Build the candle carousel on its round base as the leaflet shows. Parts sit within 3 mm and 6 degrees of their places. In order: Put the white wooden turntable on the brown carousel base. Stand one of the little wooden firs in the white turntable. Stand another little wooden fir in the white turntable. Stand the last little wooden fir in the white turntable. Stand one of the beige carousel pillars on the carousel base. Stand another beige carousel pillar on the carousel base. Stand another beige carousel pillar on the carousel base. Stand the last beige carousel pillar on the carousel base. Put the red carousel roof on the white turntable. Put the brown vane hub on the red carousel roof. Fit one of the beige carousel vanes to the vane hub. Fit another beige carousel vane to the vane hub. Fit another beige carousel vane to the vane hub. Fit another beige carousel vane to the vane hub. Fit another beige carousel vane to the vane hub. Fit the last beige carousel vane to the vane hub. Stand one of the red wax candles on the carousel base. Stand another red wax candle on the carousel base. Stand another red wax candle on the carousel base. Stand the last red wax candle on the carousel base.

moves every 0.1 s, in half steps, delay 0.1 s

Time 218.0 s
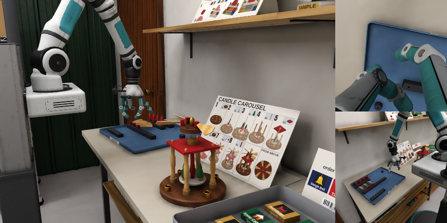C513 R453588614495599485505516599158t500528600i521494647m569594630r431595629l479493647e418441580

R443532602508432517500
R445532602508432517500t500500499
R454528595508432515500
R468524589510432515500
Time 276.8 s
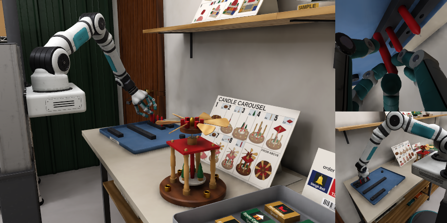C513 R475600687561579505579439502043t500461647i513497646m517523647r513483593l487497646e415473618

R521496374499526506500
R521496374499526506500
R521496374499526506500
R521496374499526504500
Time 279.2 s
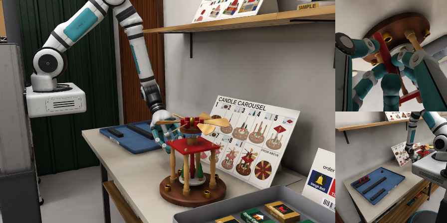C513 R504599527533574442538433436043t500461647i513497646m517523647r513483593l487497646e452456556

R528510450
R514506472
R503500492
hold
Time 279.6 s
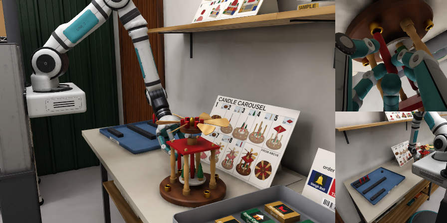C513 R509600518533574442537433435043t500461647i513497646m517523647r513483593l487497646e454458551

R498498500
hold
hold
hold
R498500500
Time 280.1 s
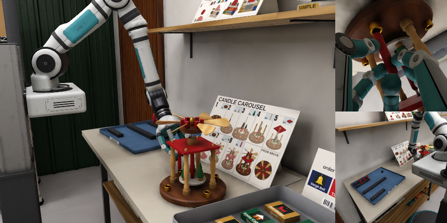C513 R509601518533574442536433435043t500461647i513497646m517523647r513483593l487497646e454458551

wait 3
R500500500500500502500
R502502502
R502504500
R499504496
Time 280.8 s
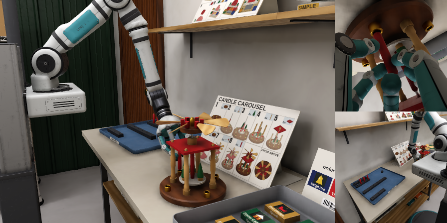C513 R509601519532574442537433435043t500461647i513497646m517523647r513483593l487497646e455459552

R499504494
R499504494
R499504496
R500506498
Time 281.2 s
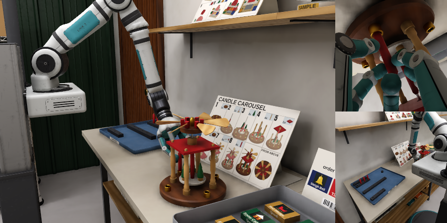C513 R509602518532574442537433435043t500461647i513497646m517523647r513483593l487497646e456460551

R498512500
R496518501
R496520501
R498518500
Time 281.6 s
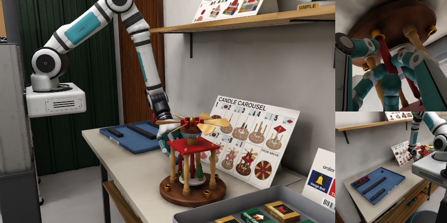C513 R509606518532574442537433435043t500461647i513497646m517523647r513483593l487497646e458462552

R498512500
hold
hold
hold
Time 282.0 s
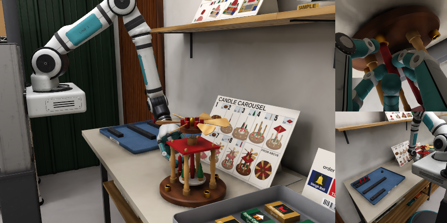C513 R509608518532574442537433436043t500461647i513498645m517523647r513483593l487498645e459464552

Ri504499500l496499500
hold
hold
Ri504498500l496498500
Ri504497500l496497500
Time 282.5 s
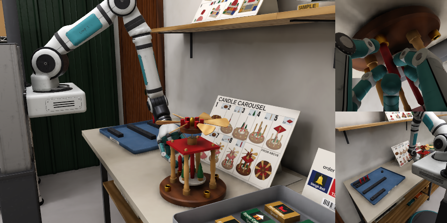C513 R509608518532574442537433435043t500461647i516497645m517523647r513483593l484497645e459464552

hold
Ri505497501l495497501
Ri504497501
Ri503498501l497498501
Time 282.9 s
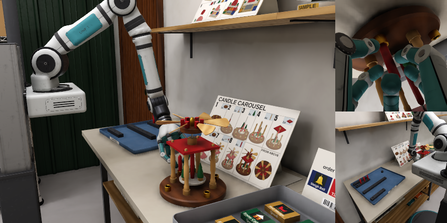C513 R509608518532574442537433435043t500461647i521494646m517523647r513483593l479494646e459464552

hold
hold
R496474503
R491452511
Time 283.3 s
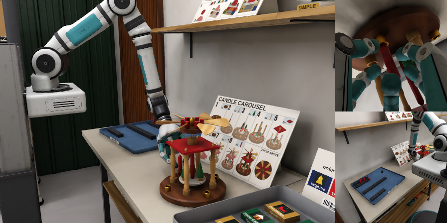C513 R509606518532574442537433435043t500461647i523493646m517523647r513483593l477493646e458462552

R477454541
R463466574500498502500
R463480598501490504500
R469490611503484506500
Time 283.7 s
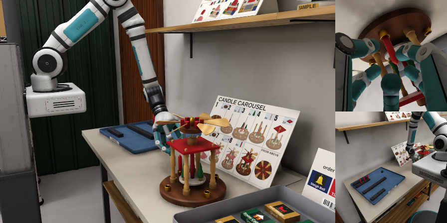C513 R503598533533575443540434437043t500461647i523493646m517523647r513483593l477493646e450455561

R475494616505480507500
R478496618507476507500
R478498618507474507500
R480498620507474507500
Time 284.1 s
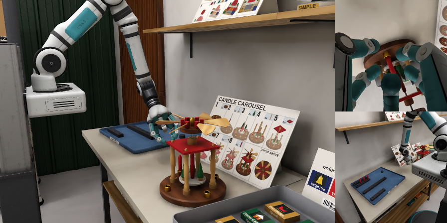C513 R498597560539579452554439442043t500461647i523493646m517523647r513483593l477493646e442452573

R482498619507474505500
R482498619507474505500
R480498620506474503500
R480496618506474503500
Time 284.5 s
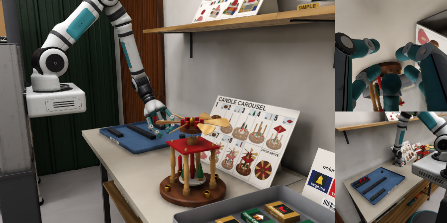C513 R494597587544582464566443452043t500461647i523493646m517523647r513483593l477493646e435452584

R481496618504474503500
R481498618504474501500
R481498618504474501500
R481496618504472499500
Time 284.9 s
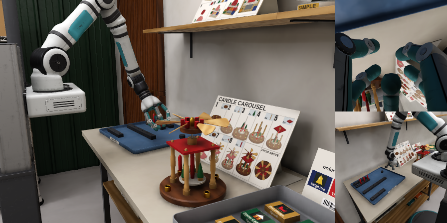C513 R490597614549583475575445465043t500461647i523493646m517523647r513483593l477493646e429454593

R480496618504472499500
R480496618504474497500
R481496618504474497500
R481498618504472497500
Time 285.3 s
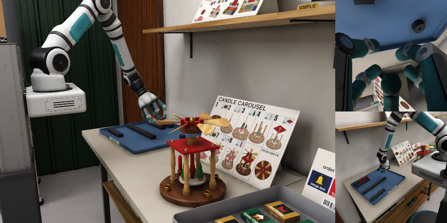C513 R486596641554583487580444480043t500461647i523493646m517523647r513483593l477493646e423459602

R480498618503472496500
R480496618501474494500
R480496618501474494500
R480496618501474494500
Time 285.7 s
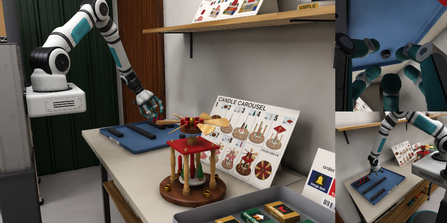C513 R482596668559581498581441496043t500461647i523493646m517523647r513483593l477493646e419466611

R481496618501474492500
R481496618501474492500
R480496618501474490500
R481500614501476490500
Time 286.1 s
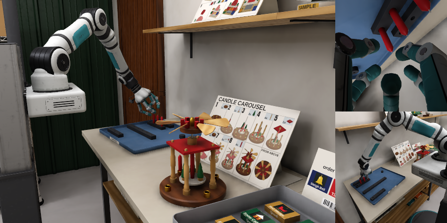C513 R478596695563577510576436511043t500461647i523493646m517523647r513483593l477493646e414476620

R485524585501482492500
R493544549501488494500
R497534521
R499510504502498500500
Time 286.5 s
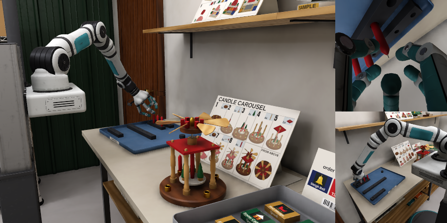C513 R476603709565574515572433518043t500461647i523493646m517523647r513483593l477493646e413489626

R499496496
hold
hold
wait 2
R499496496
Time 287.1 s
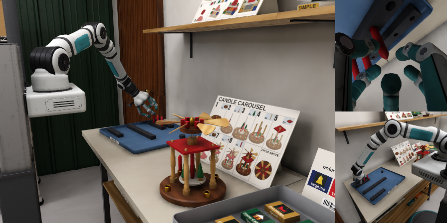C513 R476603709565574516572433518043t500461647i523493646m517523647r513483593l477493646e413488625

hold
hold
hold
R499516496
R499532496
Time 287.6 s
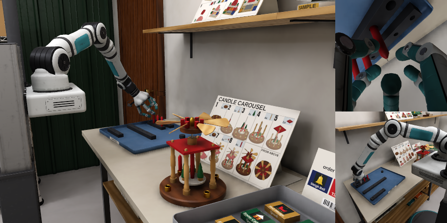C513 R476604709565574516572433518043t500461647i523493646m517523647r513483593l477493646e413489626

R499534496
R499524496
R497512496
hold
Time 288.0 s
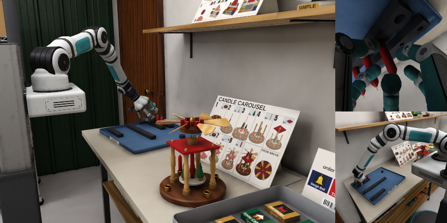C513 R476610709565574516572433518043t500461647i523493646m517523647r513483593l477493646e414494627

hold
R499498496
Ri496501500l504501500
hold
hold
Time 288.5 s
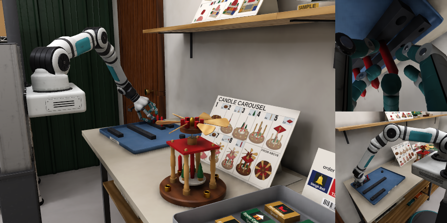C513 R476610709565574516572433518043t500461647i521493646m517523647r513483593l480493646e414494627

Ri496501500l504501500
Ri496501500l504501500
Ri496501500l504501500
Ri495502499l505502499
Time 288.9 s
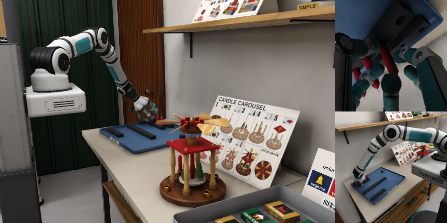C513 R476610709565574516572433518043t500461647i516495646m517523647r513483593l484495646e414494627

Ri494502498l506502498
Ri494502498l506502498
Ri493502497l507502497
hold
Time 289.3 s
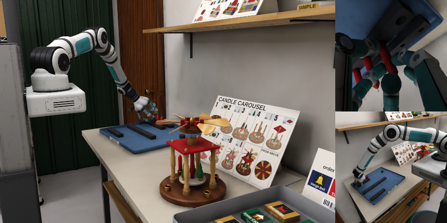C513 R476610709565574516572433518043t500461647i513497646m517523647r513483593l487496646e414494627

hold
R500474498
R501450492
R505444463505510505500
R510454428510522511500
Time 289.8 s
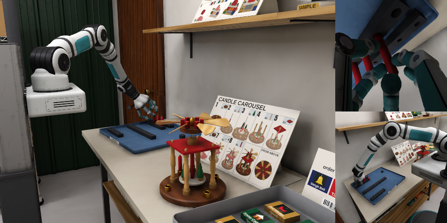C513 R476604707565575516573433517043t500461647i513497646m517523647r513483593l487497646e414486624

R519468401512532515500
R522482382512540517500
R522488376510542515500
R522488376510542513500
